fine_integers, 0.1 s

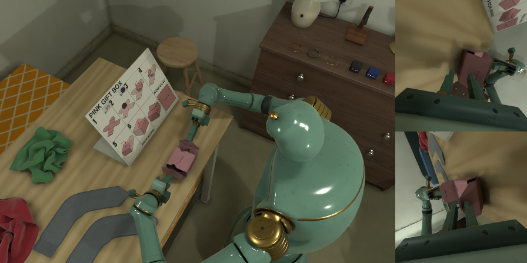R 494 -80 92, -2 88 -47, 1 -47 -88, 17. L 490 119 58, 1 -83 -56, 1 -56 83, 30. Base. Camera 194 560 1226, 21 -51 -84, -90 -44 4
49439,-7994,9166,-20613,-175,164,1721,49008,11914,5848,21706,221,87,3014,0,0,0

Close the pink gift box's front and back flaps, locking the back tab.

49450,-7579,9312,-20619,-176,163,1720,49065,9562,5715,21930,265,52,3014,-9,3,-2
